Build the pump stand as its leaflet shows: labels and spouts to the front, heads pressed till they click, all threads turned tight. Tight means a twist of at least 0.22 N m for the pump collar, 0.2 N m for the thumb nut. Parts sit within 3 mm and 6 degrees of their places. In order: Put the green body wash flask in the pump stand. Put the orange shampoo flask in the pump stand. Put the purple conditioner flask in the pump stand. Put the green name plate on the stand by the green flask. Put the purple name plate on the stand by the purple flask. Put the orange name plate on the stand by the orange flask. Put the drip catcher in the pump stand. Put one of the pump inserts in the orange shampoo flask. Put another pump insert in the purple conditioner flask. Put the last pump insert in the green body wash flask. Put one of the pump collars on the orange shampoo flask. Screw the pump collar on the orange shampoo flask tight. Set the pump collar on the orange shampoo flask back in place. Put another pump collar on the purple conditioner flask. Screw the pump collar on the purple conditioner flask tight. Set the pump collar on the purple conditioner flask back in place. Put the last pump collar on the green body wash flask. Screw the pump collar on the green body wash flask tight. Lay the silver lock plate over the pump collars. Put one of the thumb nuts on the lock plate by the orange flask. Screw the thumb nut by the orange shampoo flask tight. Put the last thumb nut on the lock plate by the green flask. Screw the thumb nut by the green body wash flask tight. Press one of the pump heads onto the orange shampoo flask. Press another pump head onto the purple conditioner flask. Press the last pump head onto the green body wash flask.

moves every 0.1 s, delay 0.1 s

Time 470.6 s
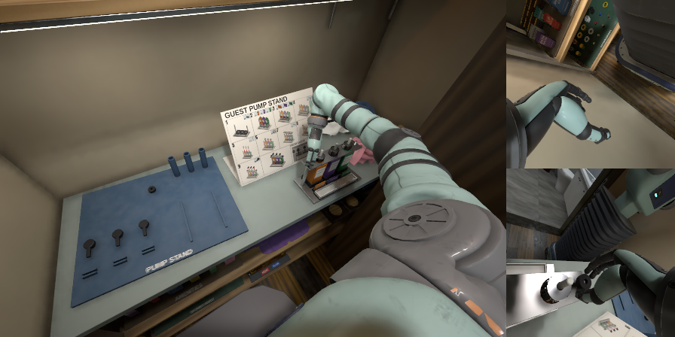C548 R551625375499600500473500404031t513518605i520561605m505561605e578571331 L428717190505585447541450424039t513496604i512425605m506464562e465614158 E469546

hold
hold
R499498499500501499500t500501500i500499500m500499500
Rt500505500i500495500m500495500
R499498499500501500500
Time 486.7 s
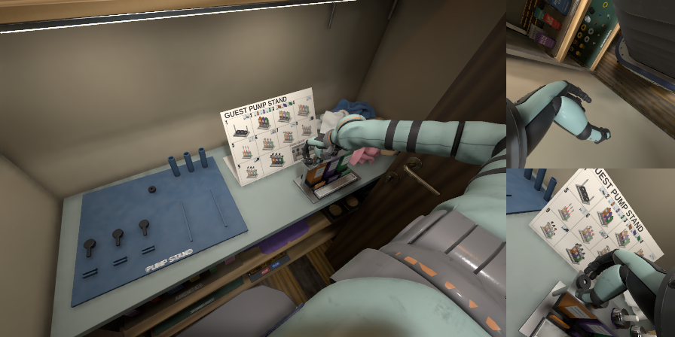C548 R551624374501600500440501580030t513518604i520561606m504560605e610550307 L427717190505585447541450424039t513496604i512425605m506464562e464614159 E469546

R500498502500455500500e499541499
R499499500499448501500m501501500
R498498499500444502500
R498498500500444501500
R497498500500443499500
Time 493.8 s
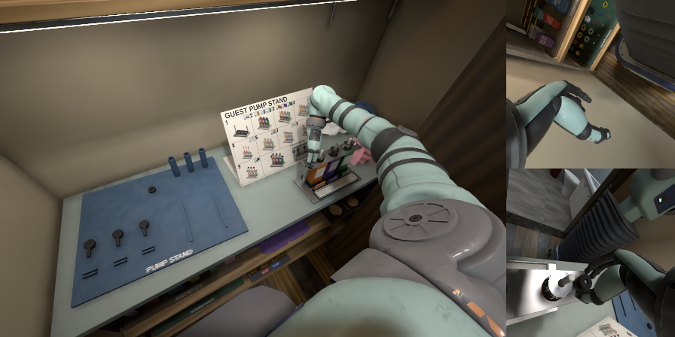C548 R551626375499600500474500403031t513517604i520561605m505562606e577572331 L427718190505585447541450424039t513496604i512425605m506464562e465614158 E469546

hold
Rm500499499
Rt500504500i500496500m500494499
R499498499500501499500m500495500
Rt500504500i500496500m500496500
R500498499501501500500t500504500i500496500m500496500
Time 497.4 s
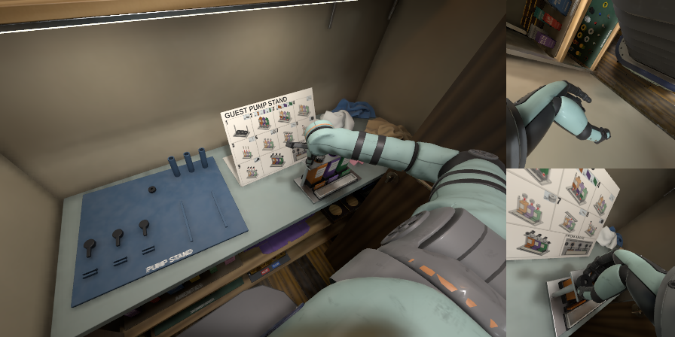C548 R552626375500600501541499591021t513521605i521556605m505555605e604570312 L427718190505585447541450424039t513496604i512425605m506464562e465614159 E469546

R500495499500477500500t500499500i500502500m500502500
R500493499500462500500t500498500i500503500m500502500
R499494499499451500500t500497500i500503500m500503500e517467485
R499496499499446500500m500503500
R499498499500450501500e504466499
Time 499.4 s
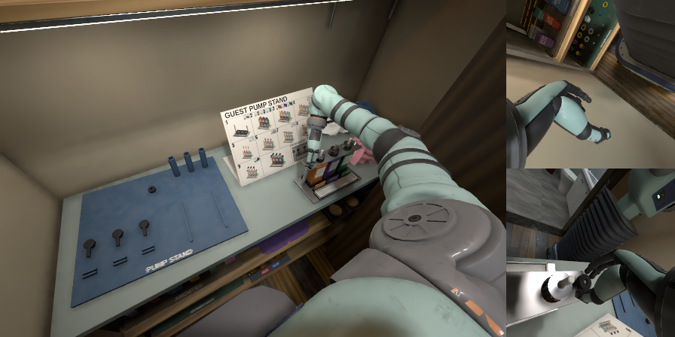C548 R551626374499600500473500404031t513517605i520561605m505561605e578572331 L428717190505585447541450424039t513496604i512425605m506464562e465614158 E469546

R500498500500499499500
hold
R499498499t500506500i500496500m500495500
R499498499500501499500
R500498499500502500500i500496500m500495500
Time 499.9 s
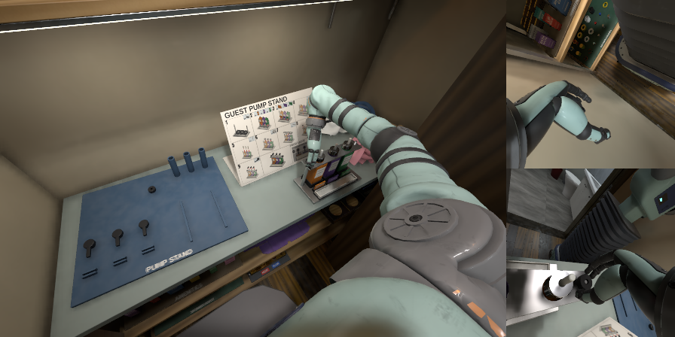C548 R551626375500600500474500403026t513520605i520559605m505559605e577572331 L427717190505585447541450424039t513496604i512425605m506464562e465614158 E469546

R500498499500502500500t500500499i500496500m500495500
Rt500499500i500496500m500499500
R499498499501501500500t501507499i500499500m500497499
R500499499501504500500t501514497i500497499m500495497
R500499499500507500500t502519495i499494498m499492497
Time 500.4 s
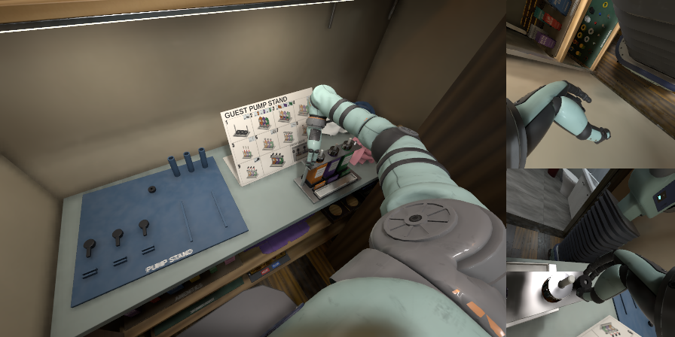C548 R552626375500600501471501404022t513521605i520556605m506556606e578572331 L427717190505585447541450424039t513496604i512425605m506464562e465614158 E469546

R499498499500517500500t502517495
R499498499500532500500t502517495i499493498m500491497
R500498498500544500500
R500498498500551501500m500492497e538498475
R500498499500555501500
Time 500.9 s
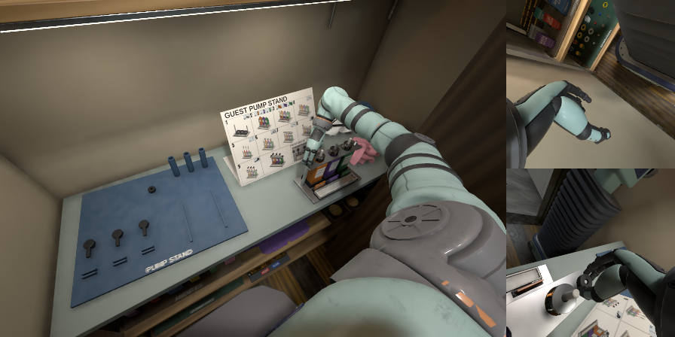C548 R551626375501600500425501434020t512523604i520556605m506556605e590573323 L427717190505585447541450424039t513496604i512425605m506464562e465613158 E469546

R500498499500556501500
R500499499501556501500
R500499499501556500500
R499498499500553501500
R499499500500546501500
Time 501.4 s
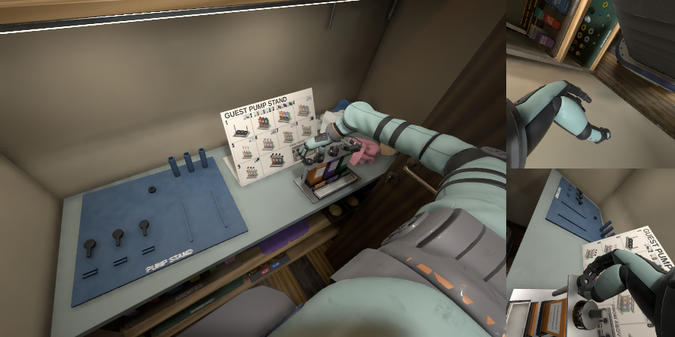C548 R552626375501600500405501532020t512524604i520556605m506556605e608563308 L427718190505585447541450424039t513496604i512425605m506464562e464614159 E469546

R499499500501541501500
R499499499501539500500
R498499498500538501500e502501497
R498499499500539501500e504529492
R500499500500545500500t504516495e499539496
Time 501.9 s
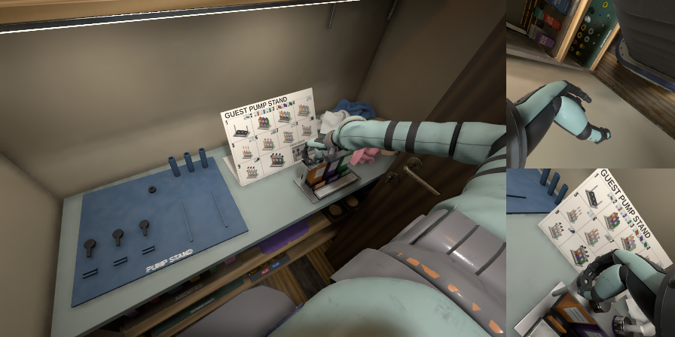C548 R552625374500600499454501589020t511524604i520556605m505556605e611557305 L428717190505585447541450424039t513496604i512425605m506464562e465613158 E469546

R500498500501552500500
R499498500501552499500
R498499500501546499500
R498498500501529499500
R499498500500511499500
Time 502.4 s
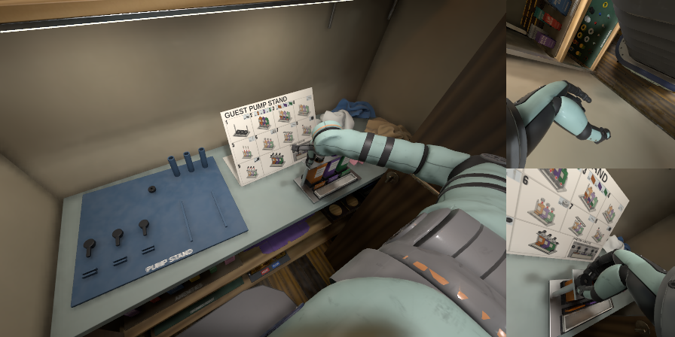C548 R552626375499600501538500592020t513524604i520556605m505556605e604573310 L427717190505585447541450424039t513496604i512425605m506464562e465614159 E469546

hold
hold
Rt502510498i499495499m500495499
R499498500500499499500t500502500i500499500m500499500
R499498500500496500500t500499500i500501500m500501500
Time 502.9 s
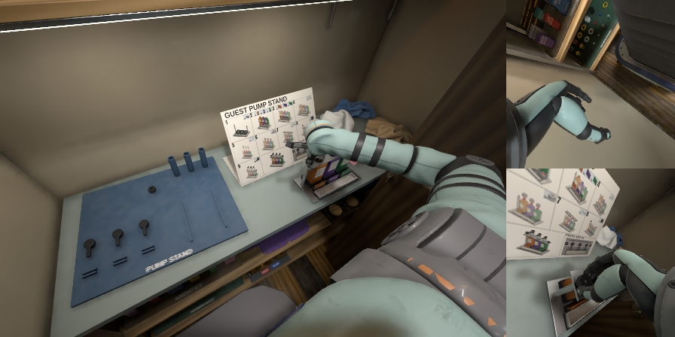C548 R551626375500600501542499591021t513522605i520557605m506556606e603574311 L427717190505585447541450424039t513496604i512425605m506464562e465614159 E469546

R499498500500490500500t500499500i500502500m500502500
R500495500500476500500t500499500i500502500
R500492500500462500500t500498500i500503500m500503500
R500493499500451500500t500497500m500503500
R499497498499446500500i500501500
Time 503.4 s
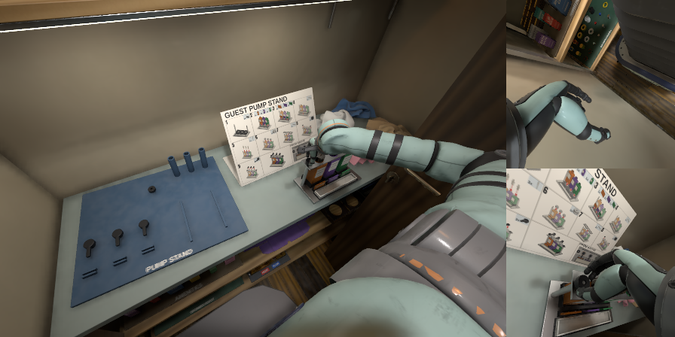C548 R552624375500600500489500599028t513519605i520560605m506560606e610563306 L427717190505585447541450424039t513496604i512425605m506464562e465614159 E469546

R499498499500449500500
R499498502501455501500
R500497503500456500500e499513500
R500497502500451500500i500501500e495543500
R499498500500445502500
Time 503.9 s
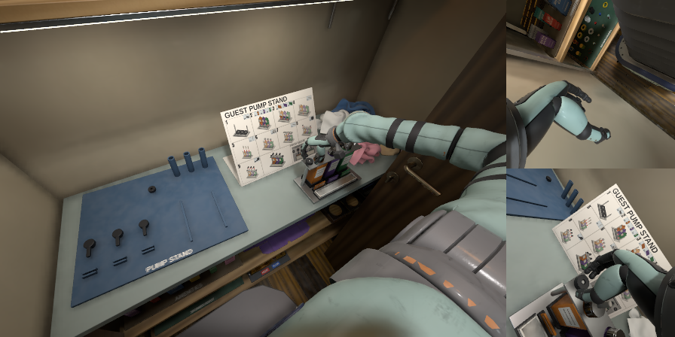C548 R552624375502600500414501552030t513518605i520560605m506561606e610563305 L427717190505585447541450424039t513496604i512425605m506464562e465614159 E469546

R498499499499443502500
R497500499499445500500
R497503500500450499500
R498504500500461499500
R499502500500480499500
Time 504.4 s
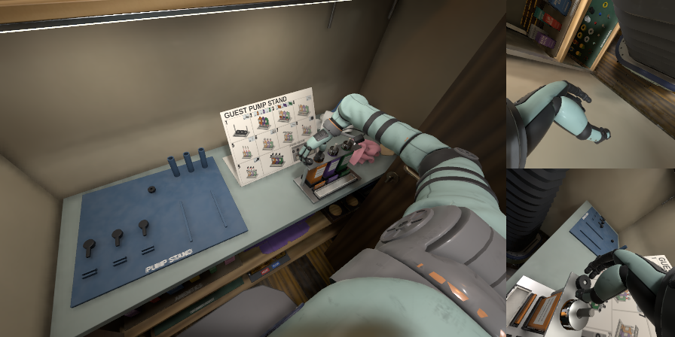C548 R551625375499600501408499461031t513518605i520561605m506561606e595574318 L427717190505585447541450424039t513496604i512425605m506464562e465614158 E469546

R499500499500494499500
R500499498
hold
hold
Rt500503500i500498500m500497500
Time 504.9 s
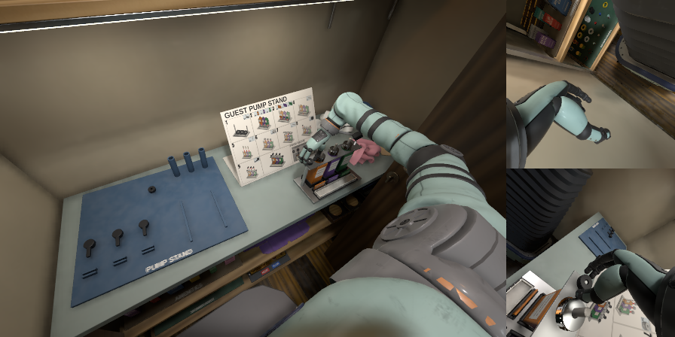C548 R551626375500600501410500456031t513518605i520561605m506561606e594574320 L427717190505585447541450424039t513496604i512425605m506464562e464614159 E469546

R499498500500501500500t500506500i500495500m500494500
R499499500500502500500t500506500i500495500m500494500
Rt500506500i500495500m500494500
R499498499500501500500t500500499i500495500m500499499
R500498499500502500500t500505498i500498499m500496498
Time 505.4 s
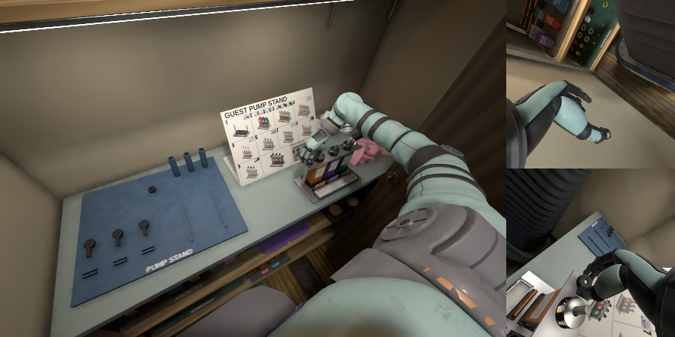C548 R551626375499600501409500458022t513521605i520556606m506556606e594574319 L427717190505585447541450424039t513496604i512425605m506464562e465614159 E469546

R500499499t501513496i499496498m499493497
R500499499500502500500t502519494i499493497m499490496
R499498499500505500500t502520494i499491498m499489496
R499498499500510500500
R499498499500520500500
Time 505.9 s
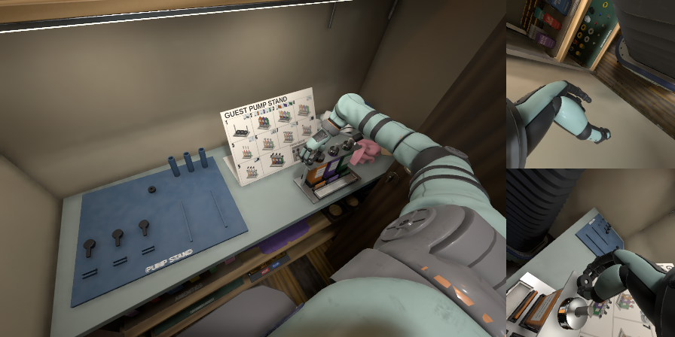C548 R551626375499600500406500467019t512523604i520555605m505555605e596574317 L427717190505585447541450424039t513496604i512425605m506464562e464614158 E469546

R499498499500531500500
R499498499500538500500
R500498500500542500500
R499498500500540500500
R499498500501533501500
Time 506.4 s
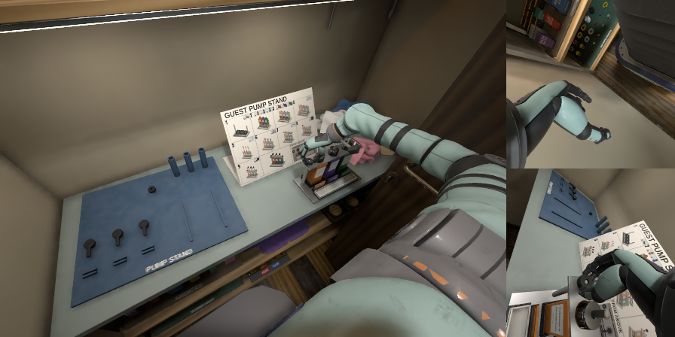C548 R551626375501600500406501534019t509524604i521554605m505555606e608569307 L427717190505585447541450424039t513496604i512425605m506464562e464614159 E469546

R499498500501520501500t507518494i498492497
hold
hold
Rt510519494m500489495
R499498500500502500500
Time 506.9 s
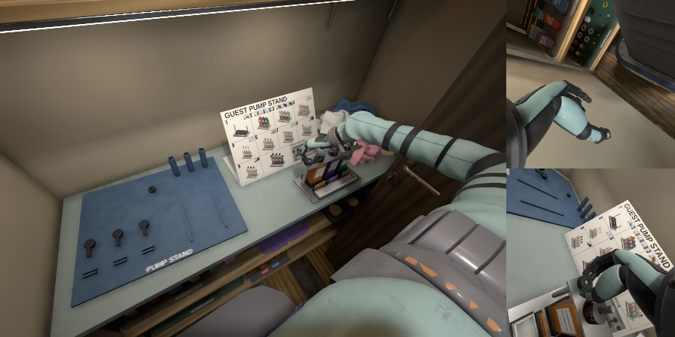C548 R551626375500600501413499550018t509524604i521554605m505556606e610565305 L427717190505585447541450424039t513496604i512425605m506464562e464614159 E469546

R499498500500509500500
R500498500500516500500
R500498500500519500500
R499498500500519500500t510519494
R499498501500512500500
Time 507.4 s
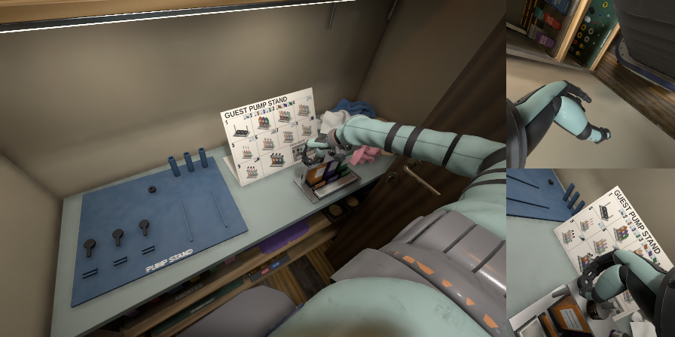C548 R551626375499600501429499571019t509524604i521554605m505556606e611559305 L427717190505585447541450424039t513496604i512425605m506464562e465614159 E469546

Rt511519494i497492498
hold
Rt512519493
hold
hold
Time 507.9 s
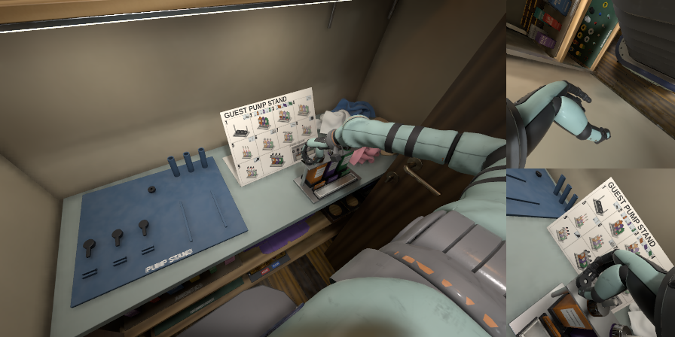C548 R551626375499600501431499573019t512523604i520555605m505554605e611559304 L427717190505585447541450424039t513496604i512425605m506464562e464614158 E469546

R498498498500509500500
R498498498500517500500
R498498499500520500500t510519494i498489497m500491497
R498498499500519500500
R499498499500512500500
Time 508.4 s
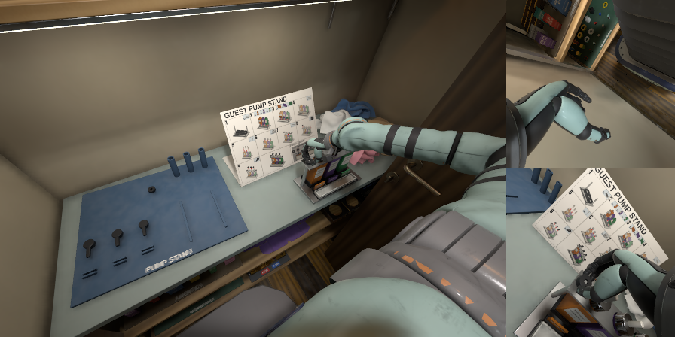C548 R551626375499600501453499588019t515523604i520555605m505555605e611558304 L427717190505585447541450424039t513496604i512425605m506464562e464614159 E469546

hold
hold
hold
Rt500513496i498493498m500492497
R500499500500499499500t499504499i499498499m500497499
R500499500499496499500t498499500i500501500m500501500
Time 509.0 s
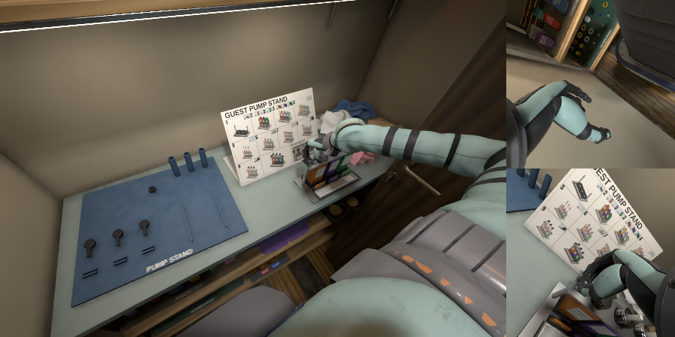C548 R551626375499600501456499590018t520524604i520554605m505555606e612559304 L427717190505585447541450424039t513496604i512425605m506464562e465614159 E469546

R501499499499491500500t499498500i500502500
R501499499500478500500t499498500i500502500m500502500
R500499500500466499500t499497500i500502500m500502500
R500499501500461499500t499495500i500504500m500505500
R499498500500461501500t497496500m500504499
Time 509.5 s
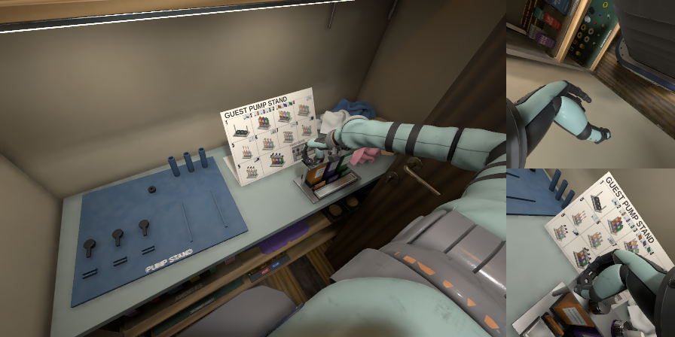C548 R552626375501600500425501566025t518521604i520559606m505559606e610559306 L427717190505585447541450424039t513496604i512425605m506464562e464614159 E469546

R498497499501475501500t496497500m500502499
R498497499501491501500t496499500
hold
Rt498500500
R499499500t499502500i500496500m500498500
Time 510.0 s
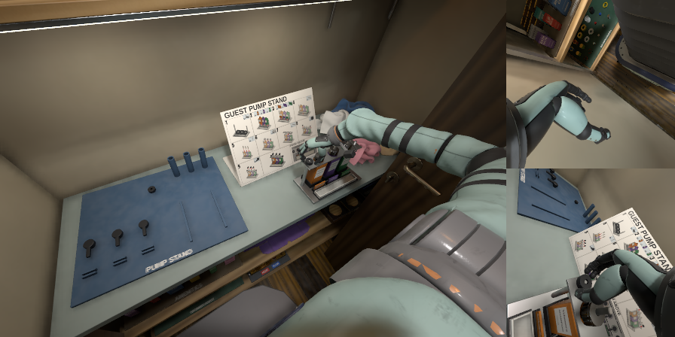C548 R551626375499600501409499541031t514518604i520561606m505562605e609564306 L427717190505585447541450424039t513496604i512425605m506464562e464614158 E469546

R499499500500501499500t499504500i500494500m500496500
R499499500t499504500i500494500m500496500
R499499500500501500500t500504500i500494499m500496500
R499499500500502500500t500504500i500499499m500496500
Rt500499500m500495500
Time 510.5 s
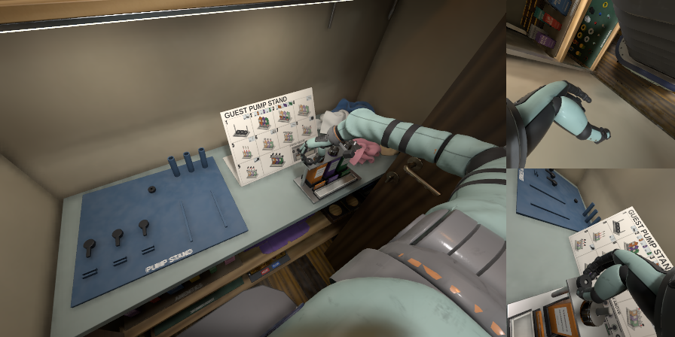C548 R551626375499600501409499542022t513521604i520556606m505557605e609564307 L427717190505585447541450424039t513496604i512425605m506464562e464614158 E469546

R500499499500502500500t500503500i499497500m500499500
R499499499500505500500t501510498i499493499m500497499
R499499500500509500500t501515496i499491498m500494497
R500498500500516500500t502516495i499491497m500493497
R500498500500520500500t502512497i499493498m500495498e502483500
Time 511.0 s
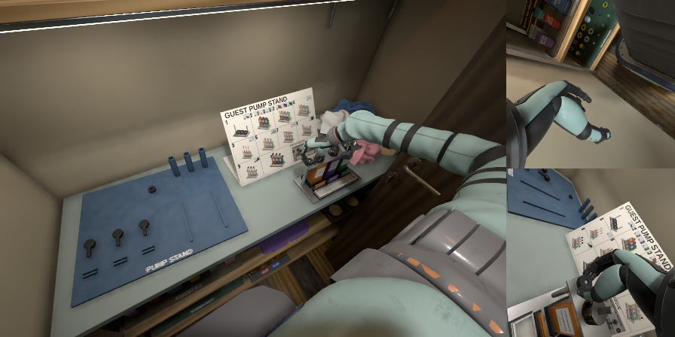C548 R551626375500600501415499552020t512523604i521555605m505556605e610560306 L427717190505585447541450424039t513496604i512425605m506464562e465614159 E469546

R499498500500514500500t503512497i498492498m499494498
Rt504514496m499493497
Rt506516495i498491497m499492497
Rt507517495m500491497
R500498500500502500500i498490497
